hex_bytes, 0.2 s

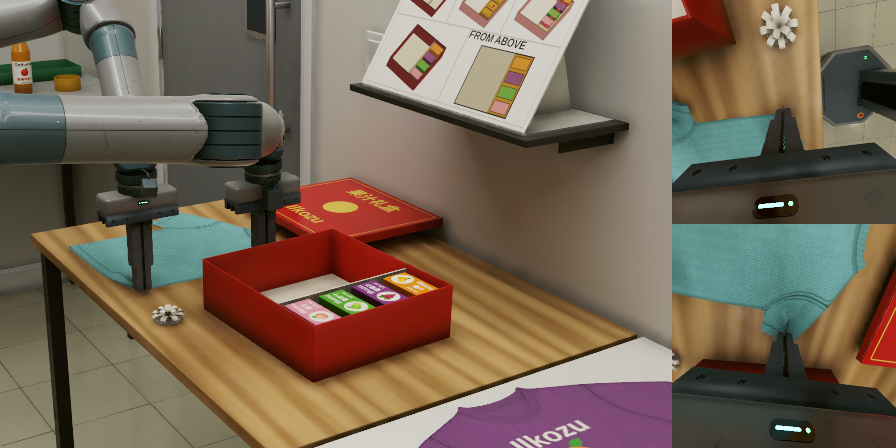R -117 697 1729, 1 100 -1, 83 0 56, 4. L -324 698 1657, 1 100 -1, -84 0 -55, 3. Base. Camera 714, 1 33 94, 100 -2 0

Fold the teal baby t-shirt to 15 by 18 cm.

8347FE73E7F47A17FFF897F18047A47F88877FDF8E800800800
